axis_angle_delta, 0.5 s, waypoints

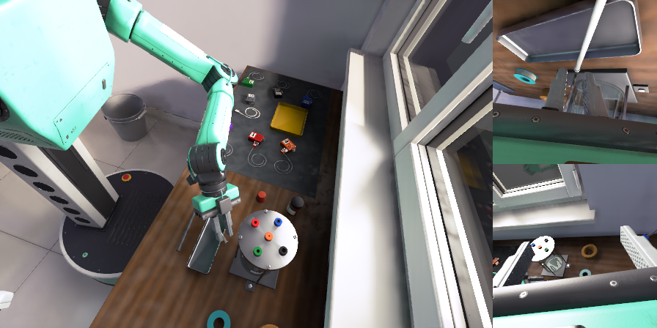R 386 -481 430, 93 13 -34, 9 -99 -13, 110. L 523 -204 45, 31 -55 -77, 74 65 -17, 20. Camera 546 -421 647, 1 60 -80, 99 13 11

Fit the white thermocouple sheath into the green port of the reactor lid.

right position: 0.0 0.0 0.0; rotation: -0.67 -0.74 0.04 0.1
left position: 0.3 -0.3 -1.5; rotation: -0.56 -0.13 -0.82 0.4
